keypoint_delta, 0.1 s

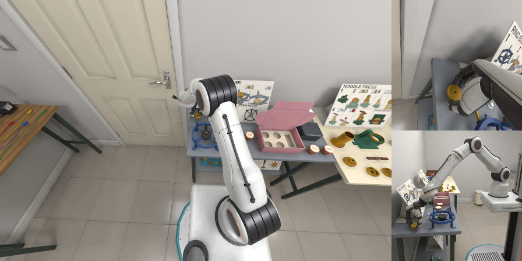R 13 792 714, 0 100 0, 63 0 78, 49, tips 22 31 176, 34 101 178, 9 102 178, -13 57 85, -30 58 76. Base. Camera 829, 0 81 58, 100 0 0

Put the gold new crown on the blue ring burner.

R505464485507499515496499485t502524494i499489498m500487496r499501497l500500497 B500500500
